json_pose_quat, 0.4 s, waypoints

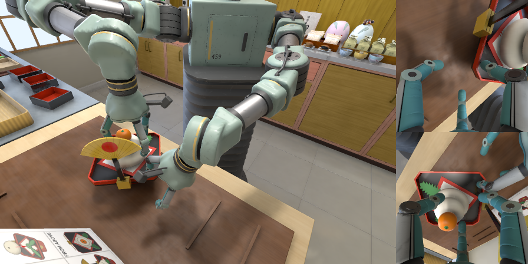R 424 -300 162, 1 0 -100, 91 -42 1, 75, tips 0 -45 147, 39 21 147, -40 24 147. L 496 -227 76, -27 -38 -88, -51 -72 47, 80, tips 0 48 147, 42 -24 147, -41 -24 147. Base. Camera 816 -183 515, -77 10 -63, 8 100 5
{"right": {"position": [0.424, -0.300, 0.162], "rotation": [0.001, 0.844, 0.537, 0.005], "gripper": 0.075, "thumb": [0.000, -0.045, 0.147], "index": [0.039, 0.021, 0.147], "middle": [-0.040, 0.024, 0.147]}, "left": {"position": [0.496, -0.227, 0.076], "rotation": [0.231, 0.924, -0.295, -0.073], "gripper": 0.080, "thumb": [0.000, 0.048, 0.147], "index": [0.042, -0.024, 0.147], "middle": [-0.041, -0.024, 0.147]}, "base": [0.000, 0.000, 0.000]}

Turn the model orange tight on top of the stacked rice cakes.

{"right": {"position": [0.424, -0.300, 0.164], "gripper": 0.076, "thumb": [0.000, -0.046, 0.147], "index": [0.039, 0.022, 0.147], "middle": [-0.040, 0.023, 0.147]}, "left": {"position": [0.501, -0.218, 0.077], "gripper": 0.079, "middle": [-0.040, -0.023, 0.147]}}
